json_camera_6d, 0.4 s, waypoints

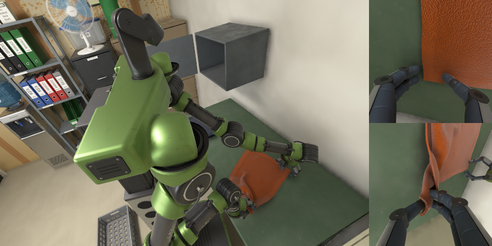R 308 398 782, 74 32 59, 41 -91 -2, 0, tips 0 -6 145, 12 4 146, -12 4 147. L 587 266 958, 29 70 66, -59 -41 69, 44, tips 0 31 145, 12 -30 147, -12 -30 147. Base. Camera 935, -18 -76 -63
{"right": {"position": [0.308, 0.398, 0.782], "rotation": [-0.531, -0.250, 0.809, 0.406, -0.914, -0.015], "gripper": 0.000, "thumb": [0.000, -0.006, 0.145], "index": [0.012, 0.004, 0.146], "middle": [-0.012, 0.004, 0.147]}, "left": {"position": [0.587, 0.266, 0.958], "rotation": [-0.753, 0.587, -0.297, -0.593, -0.409, 0.694], "gripper": 0.044, "thumb": [0.000, 0.031, 0.145], "index": [0.012, -0.030, 0.147], "middle": [-0.012, -0.030, 0.147]}, "base": [0.000, 0.000, 0.000]}

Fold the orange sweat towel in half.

{"right": {"position": [0.308, 0.398, 0.782], "rotation": [-0.531, -0.250, 0.809, 0.407, -0.913, -0.015], "gripper": 0.000, "thumb": [0.000, 0.020, 0.129], "index": [0.012, -0.016, 0.135], "middle": [-0.012, -0.019, 0.135]}, "left": {"position": [0.590, 0.272, 0.966], "rotation": [-0.743, 0.589, -0.317, -0.609, -0.399, 0.685], "gripper": 0.044, "thumb": [0.000, 0.032, 0.145], "index": [0.012, -0.030, 0.147], "middle": [-0.012, -0.030, 0.147]}, "base": [0.000, 0.000, 0.000]}
